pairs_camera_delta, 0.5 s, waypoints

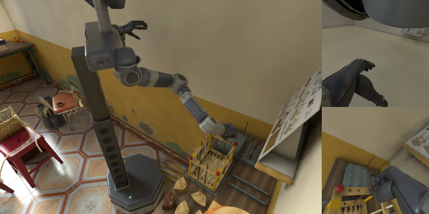R 370 167 1035, 25 68 69, 89 -45 12, 0, tips 15 34 124, 16 58 126, 6 41 106, -10 41 66, -21 39 59. L -132 -516 1287, 87 16 46, -49 32 81, 96, tips 15 12 123, 21 -106 124, 4 -106 125, -13 -107 122, -28 -104 102. Base. Camera 980, -5 -79 -62

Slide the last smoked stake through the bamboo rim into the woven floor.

R: position x=+1 y=-22 z=-17 rotation rx=+0.0 ry=-0.1 rz=+0.0 grip=-1 thumb thumb_x=+0 thumb_y=+1 thumb_z=+0 index index_x=-1 index_y=+0 index_z=-1 middle middle_x=+0 middle_y=+1 middle_z=-31 ring ring_x=+0 ring_y=+0 ring_z=+0 little little_x=+0 little_y=+0 little_z=+0 | L: position x=+0 y=+0 z=+0 rotation rx=+0.0 ry=+0.0 rz=+0.0 | base forward=+0 left=+0 turn_left=+0.0
